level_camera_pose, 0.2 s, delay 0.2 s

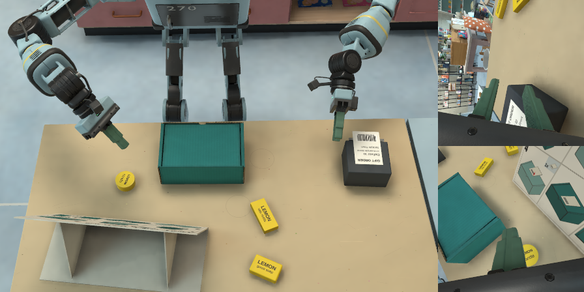R -270 1244 888, 61 70 -37, -51 0 -86, 0. L 312 1307 954, -13 47 -87, 7 88 46, 36. Base. Camera 1427, -1 82 58, 100 1 0
R432811472561570463449500414000 L578827489487547413507588546036 B500500500

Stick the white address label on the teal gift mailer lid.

L578827489487547413506588546036 B488501511
